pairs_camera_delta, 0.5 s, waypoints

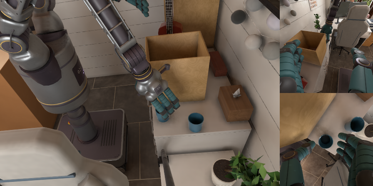R 106 55 1026, 38 56 73, 56 49 -67, 93, tips 0 -62 232, 37 59 235, 0 59 235, -37 59 235. L -80 -428 1113, 30 89 -36, -95 30 -6, 202, tips 0 120 232, 37 -117 234, 0 -117 234, -37 -117 234. Camera 889, -13 -70 -70

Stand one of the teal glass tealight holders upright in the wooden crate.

R: position x=-1 y=-1 z=-1 grip=+1 thumb thumb_x=+0 thumb_y=+0 thumb_z=+0 index index_x=+0 index_y=+0 index_z=+0 middle middle_x=+0 middle_y=+0 middle_z=+0 ring ring_x=+0 ring_y=+0 ring_z=+0 | L: position x=+0 y=-1 z=-1
